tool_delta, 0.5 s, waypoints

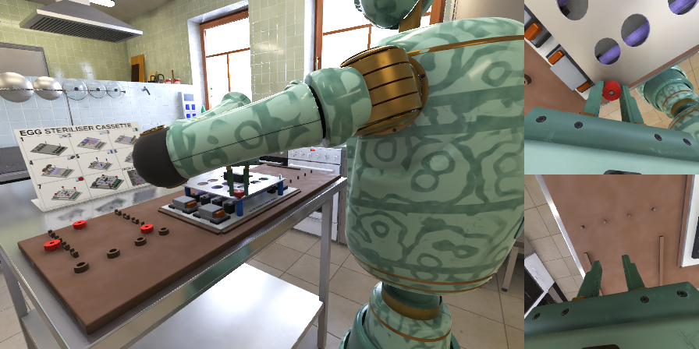R 135 159 1114, 0 100 0, -60 0 -80, 34. L -68 221 660, 0 100 0, 100 0 8, 28. Base. Camera 323, -1 26 97, 100 3 0

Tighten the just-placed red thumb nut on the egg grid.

R500500500 L499500501499500506472 B500500500
